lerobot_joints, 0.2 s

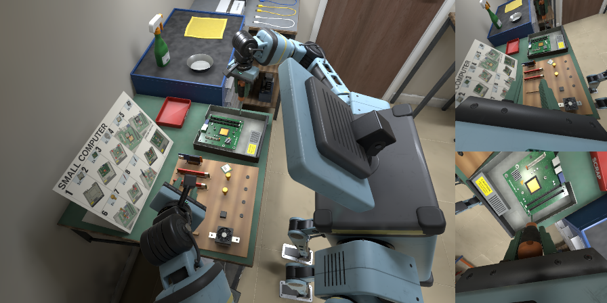R joints 128 66 -76 101 -80 111 -32, 468 -394 199, 0 2 -100, 93 -36 -1, 33. L joints -39 128 93 97 -45 61 -69, 528 133 326, 16 -79 -59, -87 17 -47, 35. Torso joints 385. Base. Camera 365 417 911, 11 -57 -81, -98 -20 0
{"right_j1.pos": 128.2, "right_j2.pos": 66.4, "right_j3.pos": -75.8, "right_j4.pos": 101.4, "right_j5.pos": -80.3, "right_j6.pos": 111.1, "right_j7.pos": -31.7, "right_grip.pos": 30, "left_j1.pos": -39.3, "left_j2.pos": 128.4, "left_j3.pos": 92.8, "left_j4.pos": 96.6, "left_j5.pos": -45.2, "left_j6.pos": 61.4, "left_j7.pos": -69.0, "left_grip.pos": 32, "t1.pos": 384.8, "forward.pos": 0.0, "left.pos": 0.0, "turn_left.pos": 0.0}

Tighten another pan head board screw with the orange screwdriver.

{"right_j1.pos": 132.2, "right_j2.pos": 62.4, "right_j3.pos": -81.2, "right_j4.pos": 94.3, "right_j5.pos": -81.2, "right_j6.pos": 110.1, "right_j7.pos": -54.6, "right_grip.pos": 0, "left_j1.pos": -39.3, "left_j2.pos": 128.4, "left_j3.pos": 92.8, "left_j4.pos": 96.6, "left_j5.pos": -45.2, "left_j6.pos": 61.3, "left_j7.pos": -69.0, "left_grip.pos": 32, "t1.pos": 385.1, "forward.pos": 0.0, "left.pos": -0.2, "turn_left.pos": 0.0}
